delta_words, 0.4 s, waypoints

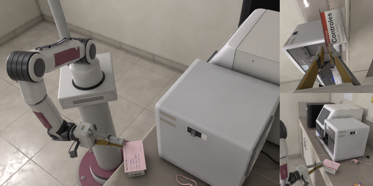R -156 867 613, 95 -1 -33, 1 100 0, 14. Camera 1777, -6 70 71, 100 9 0

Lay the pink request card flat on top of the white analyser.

R right 0 tipaway 0 close 14
